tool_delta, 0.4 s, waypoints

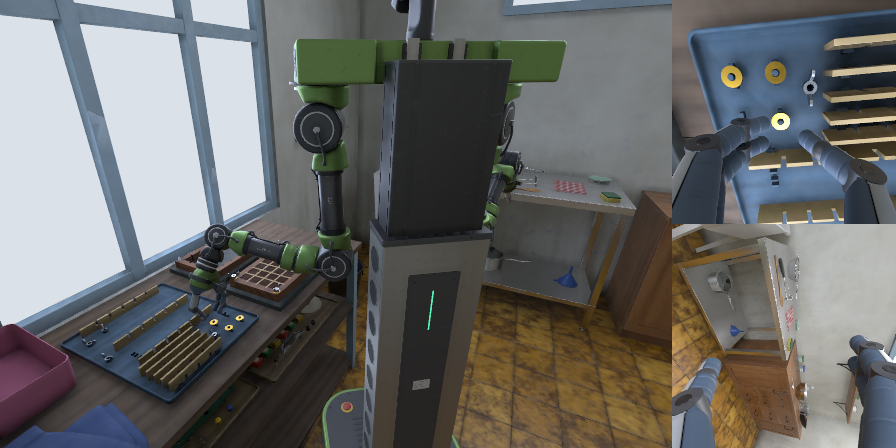R 727 415 1352, 60 28 75, 18 -96 21, 126, tips 0 -75 146, 12 74 147, -12 74 147. L -386 661 846, -1 100 0, -58 -1 -81, 29, tips 0 23 145, 12 -22 147, -12 -22 147. Base. Camera 721, 0 40 92, 100 1 0

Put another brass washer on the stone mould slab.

R500500500i500500500m500500500 L500500537500501500501t500500500i500499500m500500500 B500500500
